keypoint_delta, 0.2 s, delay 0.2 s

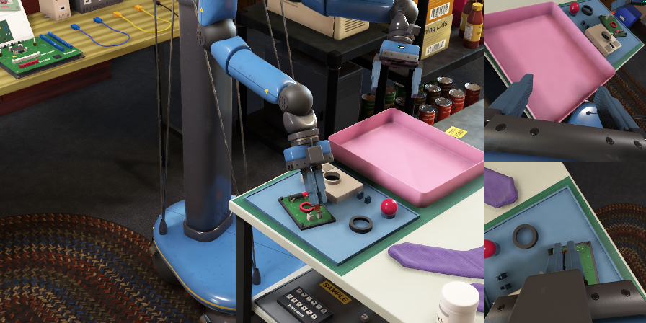R 170 1024 1420, 22 80 -56, -93 0 -36, 8. L 398 960 1820, -17 62 -76, -99 -13 11, 94. Base. Camera 1093, 0 55 84, 100 0 0

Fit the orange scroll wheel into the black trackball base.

R496504498494500499509500504 L500500500500500500500500500
